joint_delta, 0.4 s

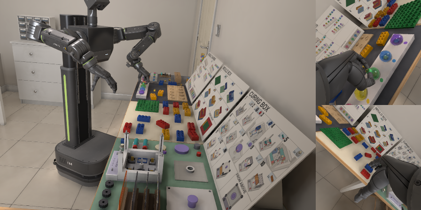R joints -35 108 24 80 132 -51 -43, 519 -485 167, 0 0 -100, 87 49 0, 81, tips 13 -10 103, 18 89 104, 3 90 105, -11 90 102, -24 88 86. L joints 107 24 -127 130 46 -74 124, 427 64 45, 0 0 -100, -100 -9 0, 4, tips 15 -27 90, 15 -49 91, 6 -38 55, -8 -35 50, -18 -34 45. Torso joints 635. Base. Camera 1171 -1316 515, -39 85 -36, 90 44 8

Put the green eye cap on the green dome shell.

Rt500500500 L500500500500500500500504t500503500i500497500m500500500r500500500l500500500 B500500500
